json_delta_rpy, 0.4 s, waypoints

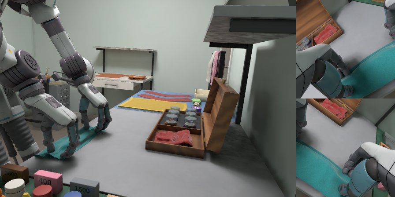R 373 -291 803, -8 2 -100, 99 -13 -8, 29, tips 21 34 153, 30 82 155, 6 83 155. L 411 -90 802, -8 1 -100, -97 24 7, 28, tips 21 -34 153, 30 -82 155, 6 -83 154. Camera 648 -844 1096, -3 98 -22, 100 5 6

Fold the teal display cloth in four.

{"right": {"position": {"x": -8.4, "y": 0.5, "z": -4.3}, "rotation": {"roll": -0.1, "pitch": 0.7, "yaw": 0.0}, "thumb": {"thumb_x": 0.4, "thumb_y": -0.3, "thumb_z": 0.1}, "index": {"index_x": 0.0, "index_y": 0.0, "index_z": -1.0}, "middle": {"middle_x": -1.0, "middle_y": -1.0, "middle_z": -1.0}}, "left": {"position": {"x": -7.9, "y": 1.5, "z": -4.6}, "rotation": {"roll": 0.4, "pitch": 0.6, "yaw": -0.1}, "thumb": {"thumb_x": 0.1, "thumb_y": 0.1, "thumb_z": 0.1}, "index": {"index_x": 0.1, "index_y": 0.5, "index_z": -0.4}, "middle": {"middle_x": 0.1, "middle_y": 0.0, "middle_z": 0.0}}}
